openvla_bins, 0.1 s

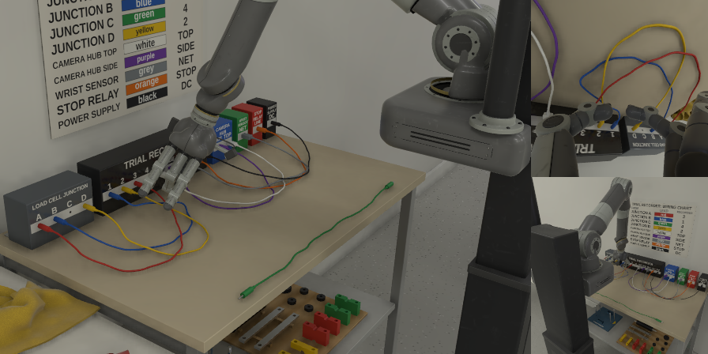R -216 25 1619, -43 85 30, -18 25 -95, 19, tips 0 -22 158, 30 124 158, 0 20 161, -30 125 157. Base. Camera 761, 3 -92 -40

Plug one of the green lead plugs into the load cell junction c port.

139 134 114 130 113 122 33 128 128 128 128 128 128 128 128 128 128 128 128 128 128 128
